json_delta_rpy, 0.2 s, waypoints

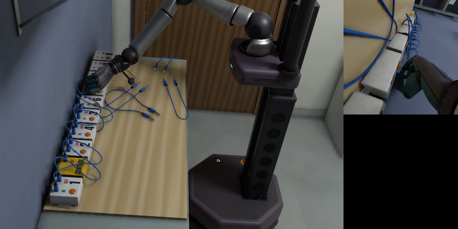R 763 135 72, 90 1 -44, 0 100 4, 1, tips 16 35 105, 18 57 108, 6 45 63, -10 43 56, -22 42 51. Base. Camera 455 1614 1111, -4 -79 -61, -100 -1 7

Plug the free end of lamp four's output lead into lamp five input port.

{"arm": {"position": {"x": -1.2, "y": 1.0, "z": -10.3}, "rotation": {"roll": -0.3, "pitch": 0.5, "yaw": 0.0}, "grip": 0.00, "thumb": {"thumb_x": 6.1, "thumb_y": 25.3, "thumb_z": -17.6}, "index": {"index_x": 6.0, "index_y": -24.2, "index_z": -19.0}, "middle": {"middle_x": 0.0, "middle_y": 0.1, "middle_z": 0.7}, "ring": {"ring_x": -0.1, "ring_y": 0.1, "ring_z": -0.1}, "little": {"little_x": 0.3, "little_y": 0.1, "little_z": -0.1}}, "base": {"forward": 0.1, "left": 0.1, "turn_left": 0.0}}
